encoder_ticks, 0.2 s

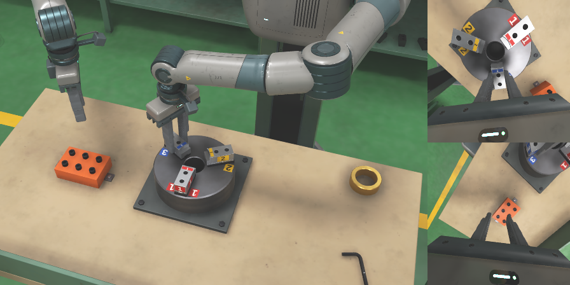R joints 93 67 -83 106 -86 99 -81, 548 -443 193, 0 0 -100, 87 50 0, 44. L joints 96 -10 -99 83 96 -81 151, 515 -201 109, 0 0 -100, 86 -51 0, 32. Torso joints 728. Base. Camera 1361 171 1137, -63 -20 -75, -30 95 -1
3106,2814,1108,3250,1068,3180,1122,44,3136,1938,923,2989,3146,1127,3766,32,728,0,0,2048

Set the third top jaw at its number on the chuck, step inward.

3106,2815,1108,3250,1068,3179,1122,44,3136,1938,923,2990,3146,1127,3766,44,728,0,0,2048
